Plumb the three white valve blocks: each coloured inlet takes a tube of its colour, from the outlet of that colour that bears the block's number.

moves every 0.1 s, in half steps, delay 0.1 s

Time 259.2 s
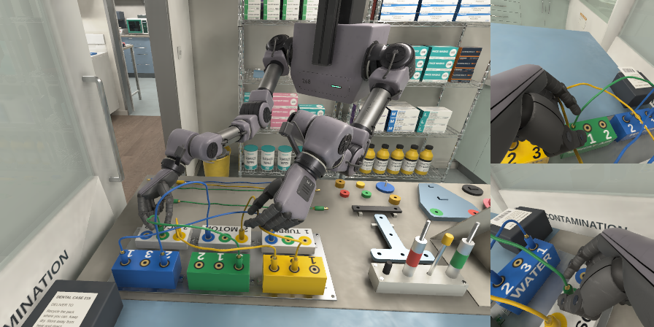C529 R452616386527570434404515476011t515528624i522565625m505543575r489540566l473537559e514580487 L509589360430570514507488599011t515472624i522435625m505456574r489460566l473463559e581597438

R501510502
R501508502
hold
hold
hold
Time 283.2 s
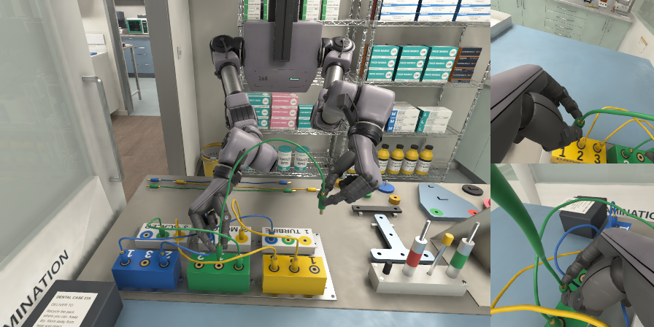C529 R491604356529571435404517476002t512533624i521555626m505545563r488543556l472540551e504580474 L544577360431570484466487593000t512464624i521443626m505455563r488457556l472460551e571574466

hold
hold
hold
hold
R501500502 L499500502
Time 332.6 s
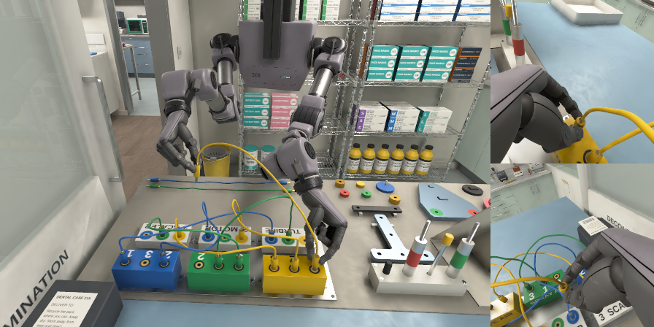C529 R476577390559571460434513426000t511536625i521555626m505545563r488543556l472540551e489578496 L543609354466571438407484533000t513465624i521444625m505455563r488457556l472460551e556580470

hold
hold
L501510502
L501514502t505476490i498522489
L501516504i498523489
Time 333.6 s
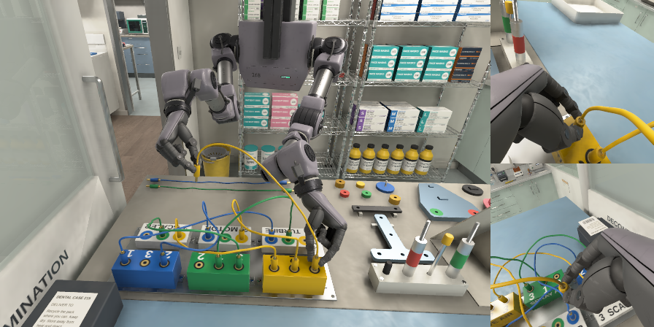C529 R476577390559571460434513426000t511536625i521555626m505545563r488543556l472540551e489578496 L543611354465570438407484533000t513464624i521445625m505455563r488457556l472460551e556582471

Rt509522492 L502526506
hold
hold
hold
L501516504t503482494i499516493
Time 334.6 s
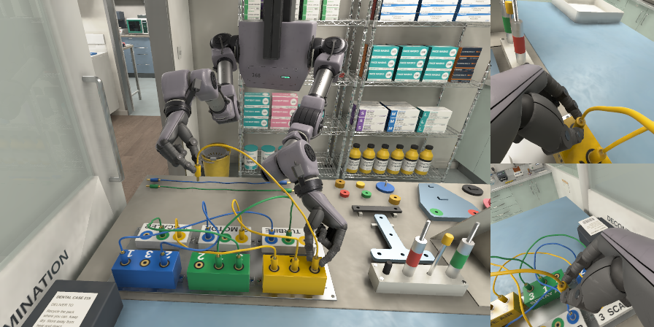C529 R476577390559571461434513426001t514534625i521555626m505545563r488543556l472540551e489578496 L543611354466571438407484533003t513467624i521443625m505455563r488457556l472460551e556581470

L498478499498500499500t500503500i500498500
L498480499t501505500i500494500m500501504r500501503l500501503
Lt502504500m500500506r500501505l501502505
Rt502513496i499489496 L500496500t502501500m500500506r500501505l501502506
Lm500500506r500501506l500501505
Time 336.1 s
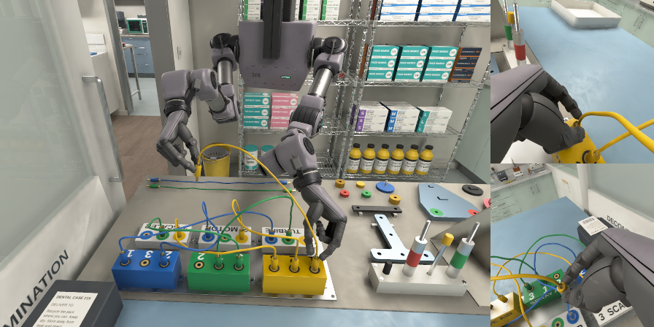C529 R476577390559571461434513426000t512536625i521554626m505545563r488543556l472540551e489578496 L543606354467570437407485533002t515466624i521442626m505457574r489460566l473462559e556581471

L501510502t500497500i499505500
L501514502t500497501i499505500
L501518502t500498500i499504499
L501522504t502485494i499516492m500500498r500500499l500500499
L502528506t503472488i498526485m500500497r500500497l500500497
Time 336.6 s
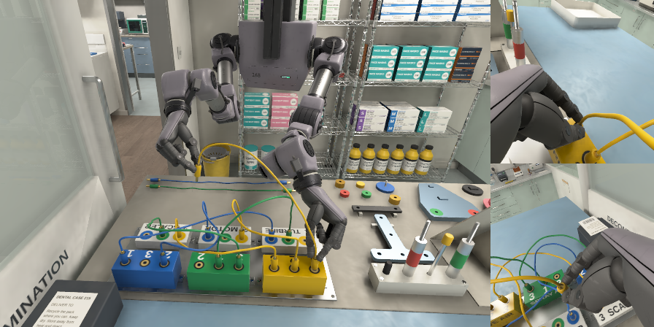C529 R476577390559571460434513426000t512536625i521554626m505545563r488543556l472540551e489578496 L543607354466570437407485533000t515465625i521448626m505457574r489460566l473462559e556581471

L502532508t502476491i498522490m500500497
L502536508t502481494i499517493m500500497r500500497
L503542510t502480493i499518492m500500497r500500497l500499498
L503548512t502478492i498518491m500500497
L503550512t502479493i499517492r500499498l500499498
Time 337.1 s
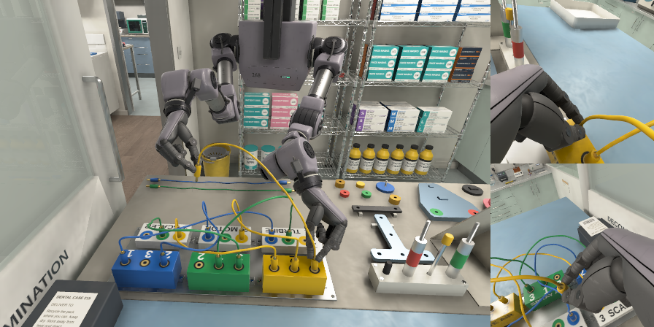C529 R476577389559571460434513426000t512536625i521554626m505545563r488543556l472540551e489578496 L543608353466568436407485534000t516466625i521451625m505457569r489460561l473462555e556582472

Lt501484495i499511495
L502548514t500489497i500506497r500499500l500500501
Rt502511496 Li499508497m500500501r500500502
hold
hold
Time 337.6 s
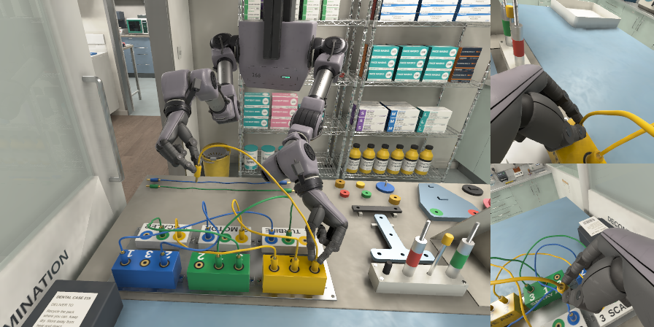C529 R476577389559571460434513426000t511536624i521554626m505545563r488543556l472540551e489578496 L543609353466568435407485534000t517466625i521449626m505457568r488459561l473461555e556583472

L499530511i499508497m500500502l500501501
L498520509
L497512505m500500501
L497502503t499488497i499509497
L496494501t500487497i499511496m500500499r500500499l500500499
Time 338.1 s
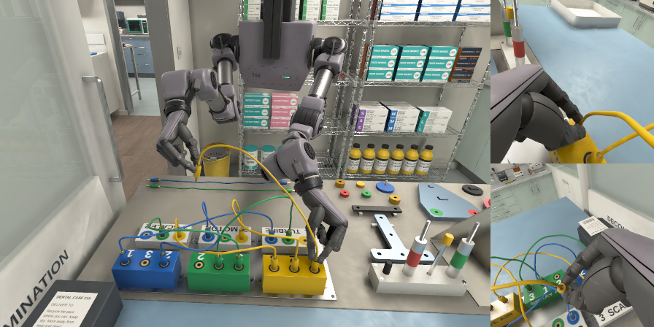C529 R476577390559571460434513426000t510537624i521554626m505545563r488543556l472540551e489578496 L543609354466570437407485533000t516465625i521449626m505457570r489459562l473462556e556582471

L498486499t500487496i499512495m500500498l500499498
L499486498t501486495i499515494m500500497r500500498
Lt502485495i499516493m500500497r500499497l500499498
Li499517493m500500497l500499498
Lt503492498i499511496m500499498r500499498
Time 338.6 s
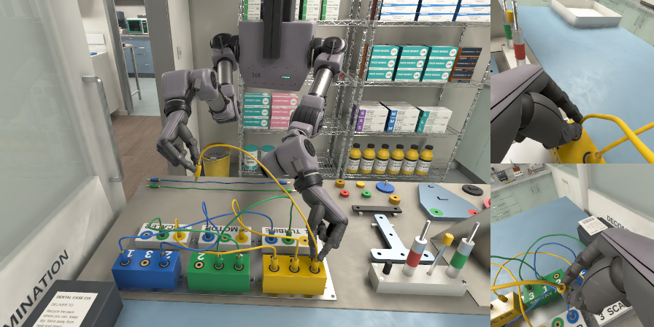C529 R476577390559571461434513426000t510537624i521554626m505545563r488543556l472540551e489578496 L543607354467571438407485533000t513460624i521449626m505457567r488458559l473461554e556580470

Lt503495499i499509497m500499499
L499498498t503499499i500503498m500500502r500501502l500501501
L498500499t503506500i501493500m500500506r500501505l500501504
L498502499t502511500i501486500m500500506r500501505l501502506
Rt504510498 Lt503511501i502483500m500500506r500501505l500501505
L502500501t501508501i501489500m500500504r500501504l500501503
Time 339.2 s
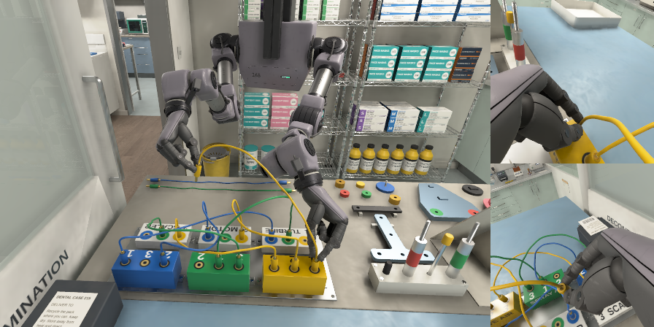C529 R476577390559571461434513426000t510537624i521554626m505545563r488543556l472540551e489578496 L543607354467570437407485533000t514462623i521447626m505456569r488459561l473461555e556580470

L504496505i500497500
L504494505t500501500
L504494505
L504492507
L506492509
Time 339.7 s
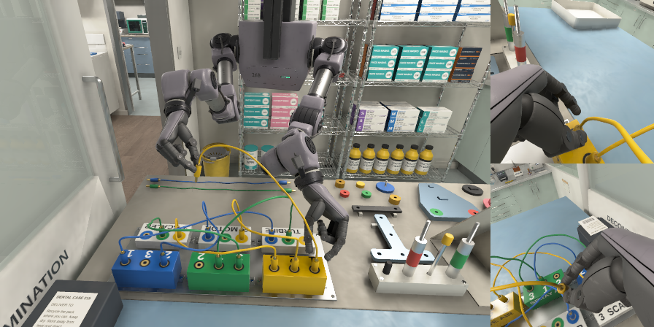C529 R476577390559571461434513426000t510536625i521554626m505545563r488543556l472540551e489578496 L543606354466570437407485533012t515472624i522435626m505456574r489460566l473463559e556581471

L504492507501500498500
L506492507503500497500
L504490505505500496500
L506492507507500496500
L504492507507500496500
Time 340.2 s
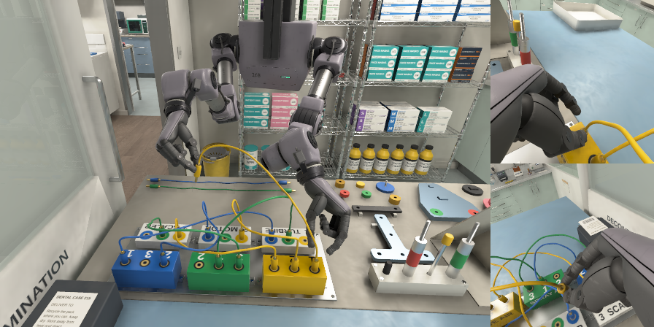C529 R476577390559571461434513426000t510537625i521554626m505545563r488543556l472540551e489578496 L545603356468572439407486533011t515472624i522435626m505456574r489460566l473463559e556582472

L504492507507500494500
L504492507507500494500
L504492507507500496500
L504492507507500496500
L504492507507500496500
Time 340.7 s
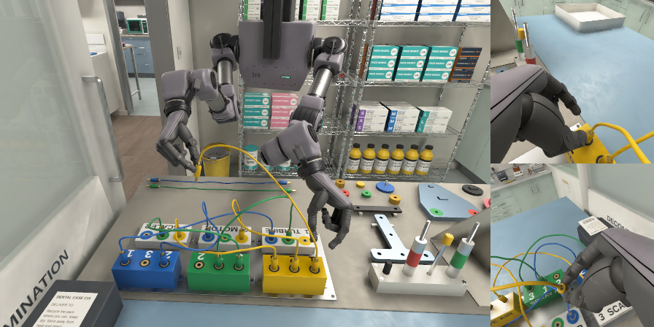C529 R476577390559571460434513426000t510537625i521554626m505545563r488543556l472540551e489578496 L546602358471577443406488532011t515472624i522435626m505456574r489460566l473463559e555581471

L506492507507500496500
L506490507507500496500
L506490507509500494500
L504492507509500494500
L504492507509500494500
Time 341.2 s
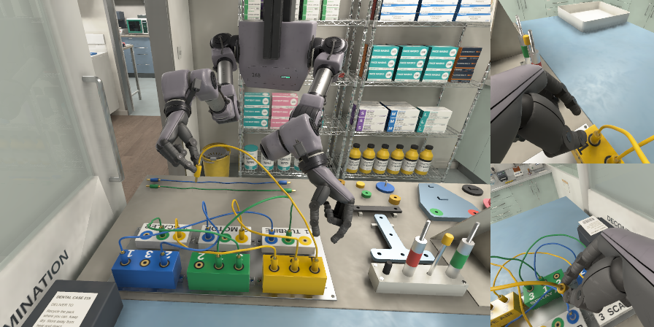C529 R476577390559571461434513426000t510537625i521554626m505545563r488543556l472540551e489578496 L548599360474582449406489531011t515472624i522435626m505456574r489460566l473463559e555579470

L504492507507500496500
L504490505507500496500
L504492505509500494500
L504490507509500494500
Rt505510497 L504492507509500494500
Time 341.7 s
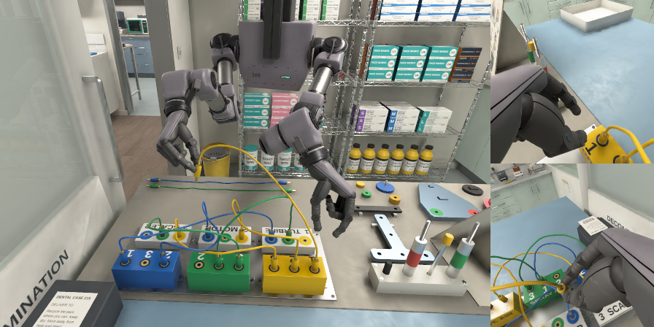C529 R476577390559571461434513426000t510537625i521554626m505545563r488543556l472540551e489578496 L549597362478586455405492531011t515472624i522435626m505456574r489460566l473463559e554576468

L504490507507500496500
L505492505507500496500
L505492505509500495500
L506492507509500494500
L504490507507500494500
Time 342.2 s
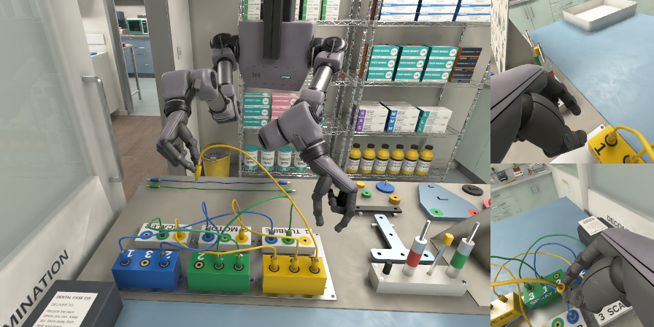C529 R476577390559571461434513426000t511536625i521554626m505545563r488543556l472540551e489578496 L550596364482590461405494530011t515472624i522435626m505456574r489460566l473463559e554573467

L502492508
L504492505504500499500
L504492505
L504490505
L504490507501500498500
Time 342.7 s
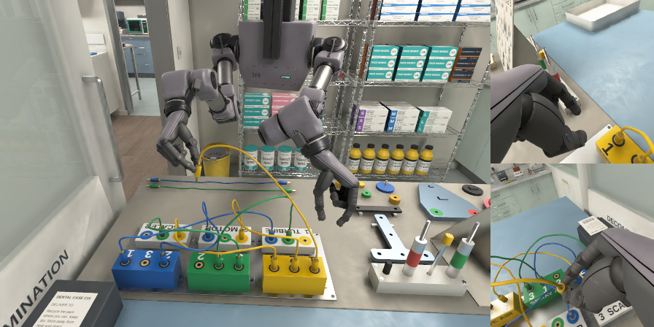C529 R476577390559571461434513426000t511536625i521554626m505545563r488543556l472540551e489578496 L551593366484592465405495530011t515472624i522435626m505456574r489460566l473463559e554572466

L504490505
L504490505502500499500
L504490505502500499500
L506492507
L504490505501500498500
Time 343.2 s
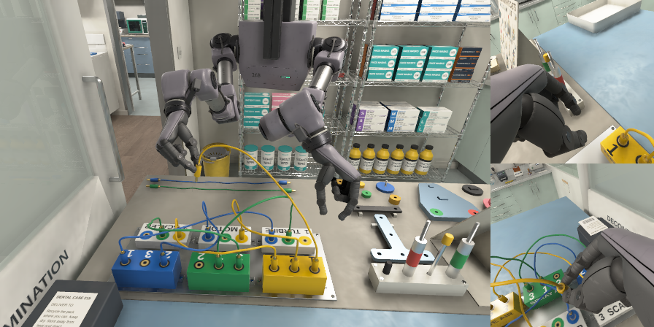C529 R476577390559571461434513426000t511536625i521554626m505545563r488543556l472540551e489578496 L552591368485593466405496530011t515472624i522435626m505456574r489460566l473463559e554572467

L504490505
L504490505502500499500
L504492507504500499500
L504492507
L504490505
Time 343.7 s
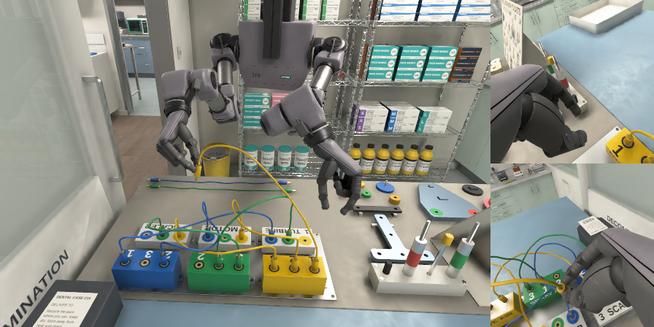C529 R476577390559571461434513426000t511536625i521554626m505545563r488543556l472540551e489578496 L553588369486594468405496530011t515472624i522435626m505456574r489460566l473463559e554572467

L504490505502500499500
L505490505
L505490505498500501500
L504490507496498501500
L504490507497498503500
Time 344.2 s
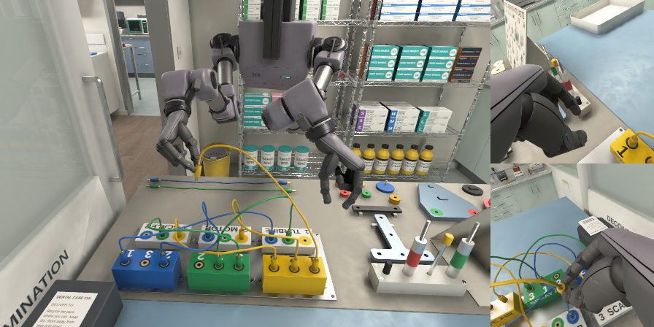C529 R476577390559571460434513426000t511536625i521554626m505545563r488543556l472540551e489578496 L554586371486594468405496530011t515472624i522435626m505456574r489460566l473463559e554573467

L504488505497500503500
L504490505496500501500
L504490505496500501500
hold
hold
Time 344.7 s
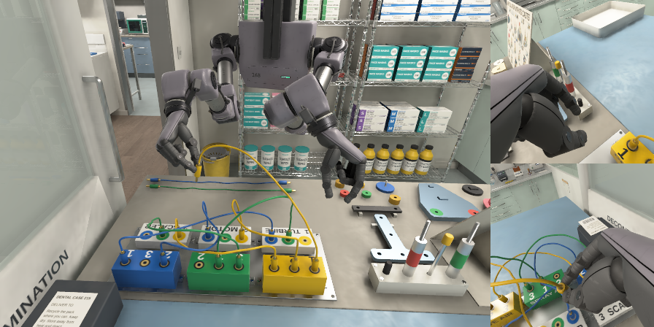C529 R476577390559571461434513426000t511536625i521554626m505545563r488543556l472540551e489578496 L555583372485592465405496530011t515472624i522435626m505456574r489460566l473463559e554575468

hold
R501500502500496500500t503510497 L506492513497512505500
R501500504500494500500 L512480530496524509500
R502500508500490500500 L522468550494538514500
R503500510500488500500 L526458563492548517500
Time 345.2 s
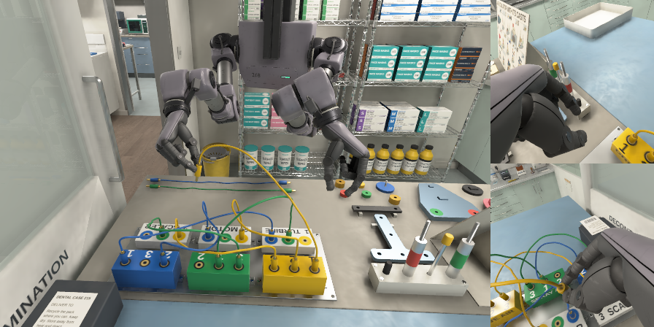C529 R476577391560571462437513424000t511536624i521554626m505545563r488543556l472540551e488578496 L556580376477591465409492540011t515472624i522435626m505456574r489460566l473463559e555579470

R503500512500488500500 L529454569492554517500
R503500512500488500500 L530452573490556517500
R505500509499488498500 L529452569490556517500
R503500510499486498500 L529452569491556519500
R503500510500486500500 L529452567493556519500
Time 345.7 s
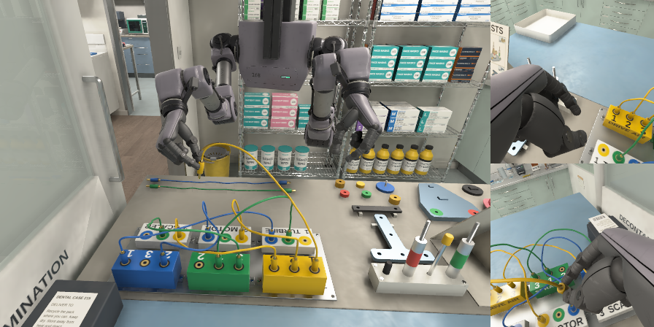C529 R477577393564570469445513417000t511536624i521554626m505545563r488543556l472540551e486579496 L562568394449582475439486578011t515472624i522435626m505456574r489460566l473463559e569592473

R503500510500488500500 L529452567493556519500
R505500509500488500500 L528452565492554517500
R505500509500488500500 L526456563494552516500
R504500507500490500500 L519468549498540515500
L511478532499526513500
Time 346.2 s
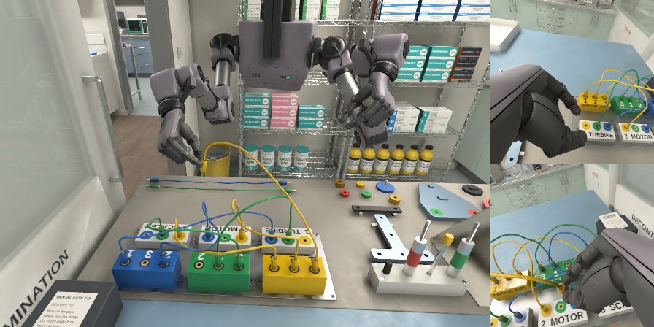C529 R478577396567570476455513412000t511536624i521554626m505545563r488543556l472540551e483580496 L568557412432574497482488598011t515472624i522436626m505456574r489460566l473463559e614591474

R499500502500498500500 L504488515500512508500
hold
hold
hold
hold
hold
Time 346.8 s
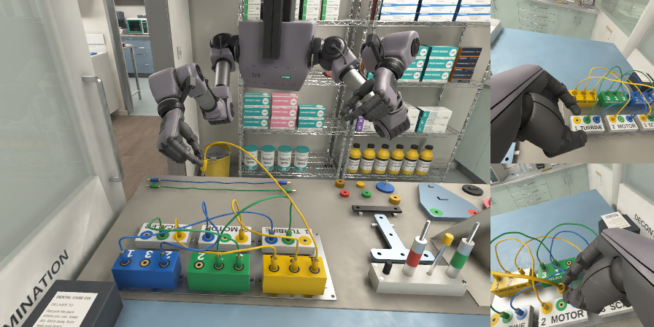C529 R478577397567570477456513411000t511536624i521554626m505545563r488543556l472540551e483580497 L569554415429571502491488599011t515472624i522435626m505456574r489460566l473463559e632584479

B498503504
B493513515
R502500499 B486526531
B479539546
B473548558
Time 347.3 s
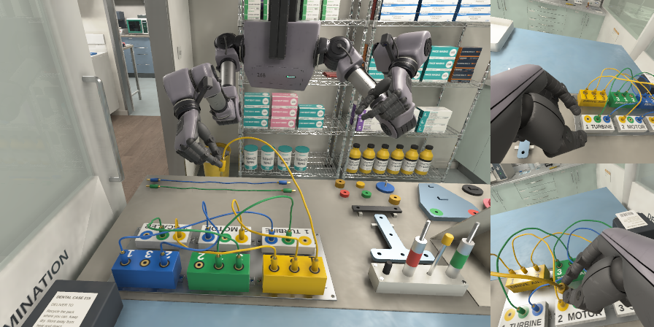C529 R495577395568570481462513409000t511536624i521554626m505545563r488543556l472540551e491580495 L584554418429570498485488598011t515472624i522435626m505456574r489460566l473463559e640584483

B470553563
B469554566
B472550561
B477542551
B484531537
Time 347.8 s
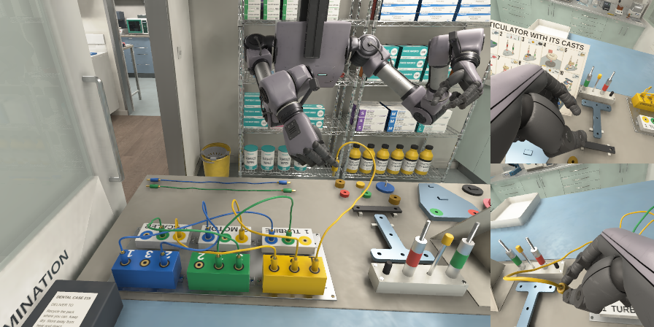C529 R556577396571570495480513403000t511536624i521554626m505545563r488543556l472540551e535580494 L639554436431571484466488593011t515472624i522435626m505456574r489460566l473463559e684584514

B491516519
hold
hold
hold
hold
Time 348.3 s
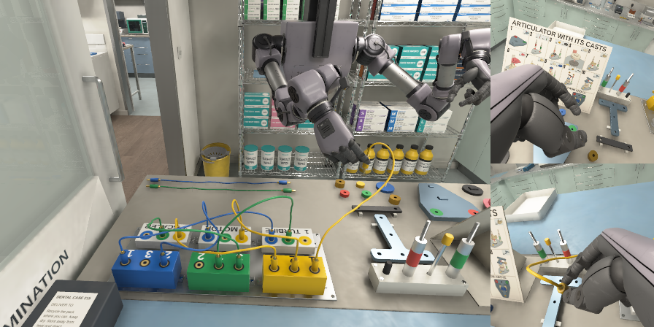C529 R576577399571571500487513402000t511536624i521554626m505545563r488543556l472540551e549580495 L656555445432570479460487591011t515472624i522435626m505456574r489460566l473463559e696584526

hold
hold
hold
R486504495500512500500 L486506494
R470508489500524500500 L471514485
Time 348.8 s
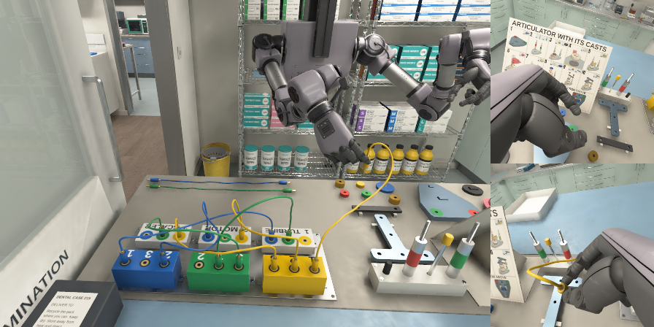C529 R576577399571570499486513402000t511536624i521554626m505545563r488543556l472540551e549580495 L656554445432571479460488591011t515472624i522435626m505456574r489460566l473463559e696584526

R451514480502540499500 L450524476
R439518475502550499500 L440532469
R434520472502558499500t503511497i499488495 L432534465
R434520472502560499500t504513496i499486494 L430534465
R441524475501558498500t504515495i499484493 L431534467
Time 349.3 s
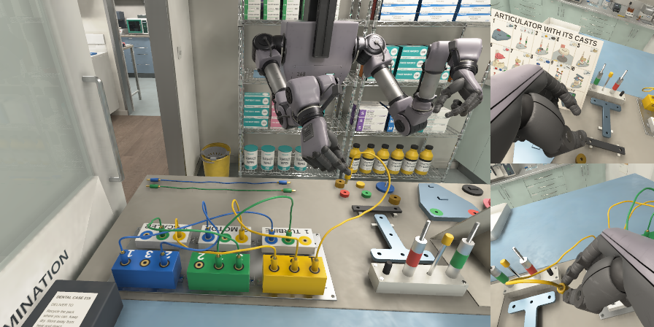C529 R562581392566570473449514415000t511536624i521554626m505545563r488543556l472540551e549584498 L643561438432570480460487591011t515472624i522435626m505456574r489460566l473463559e669595513

R444532476502558499500t505517494i499483492 L431534467
R446542477500558500500t505519493i498481491 L431534467
R452550478500560500500t506520493i498480490 L433534466
R459562480502558499500 L433534466
R464572481502558499500t508520493 L433536466500500500500
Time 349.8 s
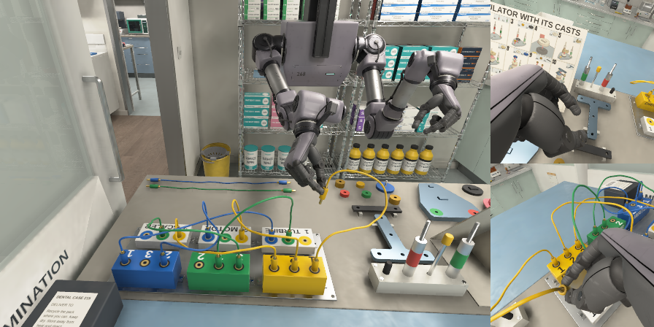C529 R548591385545570445414516451000t508538624i521552625m505545563r488543556l472540551e551585500 L626570429432570480460487591011t515472624i522435626m505456574r489460566l473463559e637599508

R474582486500542500500t508517494i499484492 L440530471
R483588492500528500500t506509497i499493497 L447526473
R491574498t506510496i499492496 L462518481
R498546499t506512495i499489495 L476512488
R502520499t506513495i499488494 L490506494
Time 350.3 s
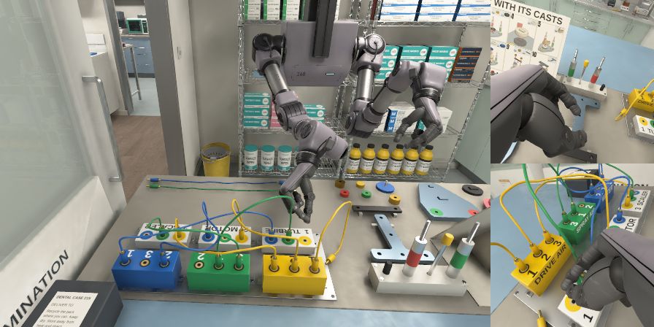C529 R542610382529570435404516476000t510545622i520546623m505545563r488543556l472540551e550586500 L613576423432570480460487591011t515472624i522435626m505456574r489460566l473463559e619598510

R502508499
R500500500t507513495i499488494
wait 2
Rt507514495
R496492507504502501500t506511496i499491495m500500501r500499501l500500501 L496498493499504496500
R487478522510502506500t505500499i500503499m500499505r500498504l500499504 L487492483497512490500
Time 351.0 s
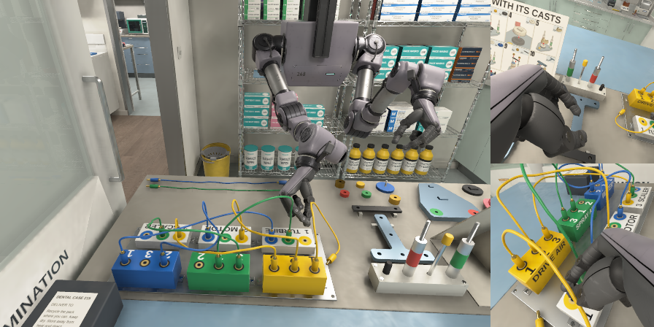C529 R542611382529570435404517475000t510545622i520544623m505545563r488543556l472540551e550586500 L612577422432570480460487591011t515472624i522435626m505456574r489460566l473463559e617598510

R481456538518496512500t504488502i501516502m500498508r500496507l501497506 L477486469497520480500
R475438552526488518500t504484502i502519503m500500506r500499506l500499505 L468480457495528472500
R474428555529480523500t504486502m500500506r500499506l500499505 L459476449493534467500
R480430547528472526500m500500505r500500504 L456476446491538467500
R485436537526464526500 L456476446491538467500
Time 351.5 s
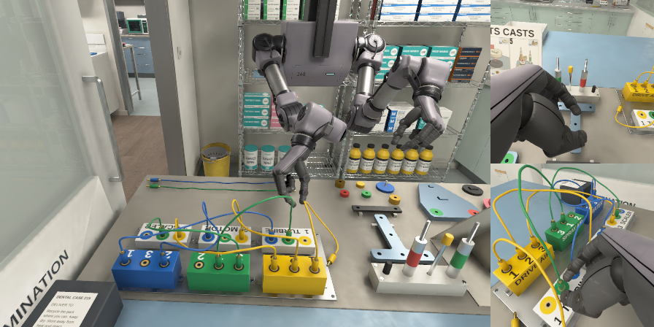C529 R537600393523583449405509472007t514531624i522562625m505544571r489541563l473538557e551587501 L606574414443581490477496597011t515472624i522435626m505456574r489460566l473463559e615589502

R489442530523460525500i500501500 L459476447491536467500
R490444525523460525500 L456476446491536465500
R492444523521460525500 L456478446491536465500
R494446522521460525500 L457478448491536467500
R494448524521462523500 L458480451492534469500
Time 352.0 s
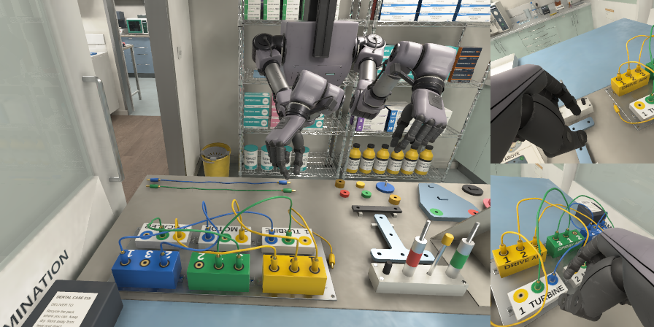C529 R534586402516595474419498442010t515529624i522564626m505543575r489540566l473538559e551583498 L596568400468595499511505599011t515472624i522435626m505456574r489460566l473463559e612569492

R495456520518468520500 L464482458493528473500
R496468516512476515500 L475486469495520481500
R498484509508486508500 L487494483497510488500
hold
L498500499
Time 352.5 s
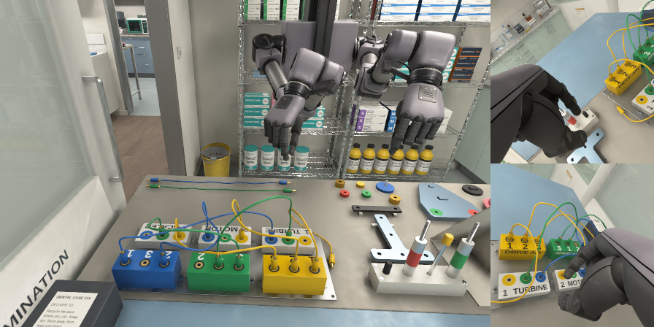C529 R532576406505599489435495424010t515529624i522564626m505543575r489540566l473538559e550578495 L589565392488599500533504594011t515472624i522435626m505456574r489460566l473463559e610551486

L500500500498500501500
hold
hold
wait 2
R499500498 L499500498
hold
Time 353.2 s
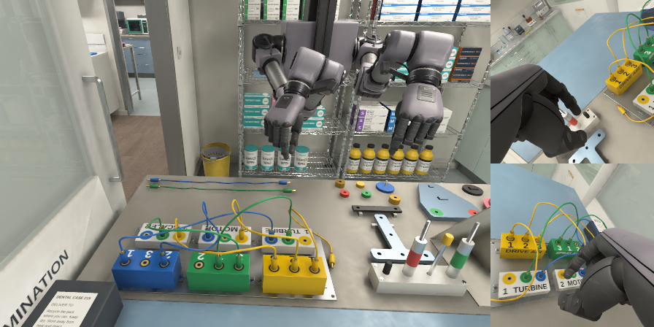C529 R532576407505599490436495423010t515529624i522564626m505543575r489540566l473538559e550578495 L589565391489599499534505594011t515472624i522435626m505456574r489460566l473463559e610552487

hold
hold
hold
B504508507
B510520516
B514529523
